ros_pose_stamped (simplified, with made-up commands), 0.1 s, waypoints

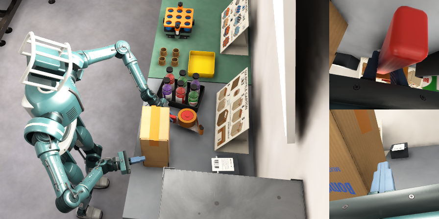R 480 -162 1025, 94 33 -2, 33 -94 0, 0. L 594 180 912, 68 -21 -70, 24 97 -6, 22. Base. Camera 720 -1047 2703, -8 58 -81, 99 11 -2
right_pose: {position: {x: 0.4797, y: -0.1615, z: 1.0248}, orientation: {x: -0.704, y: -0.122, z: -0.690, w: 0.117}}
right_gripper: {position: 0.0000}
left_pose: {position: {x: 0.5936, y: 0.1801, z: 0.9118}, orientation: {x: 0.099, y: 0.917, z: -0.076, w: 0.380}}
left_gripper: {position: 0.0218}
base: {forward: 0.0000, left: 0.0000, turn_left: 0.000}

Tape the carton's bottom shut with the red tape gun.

right_pose: {position: {x: 0.4793, y: -0.1616, z: 1.0251}, orientation: {x: -0.705, y: -0.123, z: -0.688, w: 0.117}}
right_gripper: {position: 0.0002}
left_pose: {position: {x: 0.5958, y: 0.1807, z: 0.8926}, orientation: {x: 0.121, y: 0.912, z: -0.063, w: 0.386}}
left_gripper: {position: 0.0003}
base: {forward: -0.0001, left: -0.0007, turn_left: 0.000}
